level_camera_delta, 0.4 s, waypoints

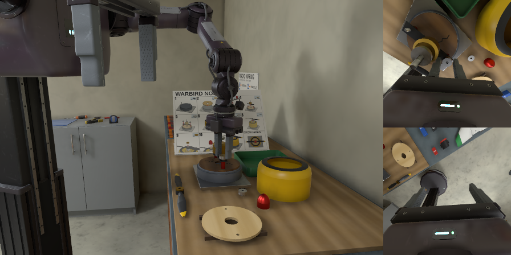R -79 4 324, 0 100 0, -30 0 -95, 110. L 98 260 804, 0 100 0, 68 0 -73, 30. Base. Camera 374, 0 21 98, 100 1 0

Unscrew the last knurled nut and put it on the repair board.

R500500499500500500500 L501500500500518500480 B500500499
